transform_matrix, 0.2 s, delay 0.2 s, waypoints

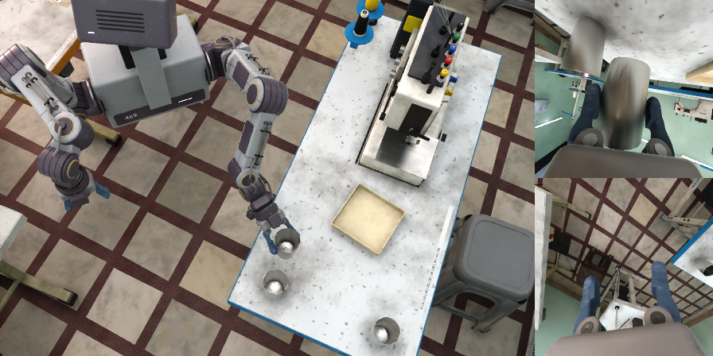R 355 -234 375, 0 0 -100, 0 100 0, 72. L 548 196 126, 81 22 -55, -25 97 2, 62. Camera 907 -31 1429, -39 18 -90, 37 93 2
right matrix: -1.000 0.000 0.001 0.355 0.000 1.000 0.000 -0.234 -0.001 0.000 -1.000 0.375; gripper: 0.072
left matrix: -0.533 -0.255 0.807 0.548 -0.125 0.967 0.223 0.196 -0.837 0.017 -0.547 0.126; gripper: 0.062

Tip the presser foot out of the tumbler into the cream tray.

right matrix: -1.000 0.000 0.001 0.356 0.000 1.000 0.000 -0.234 -0.001 0.000 -1.000 0.374
left matrix: -0.620 -0.223 0.752 0.540 0.021 0.954 0.300 0.308 -0.784 0.202 -0.587 0.120; gripper: 0.052
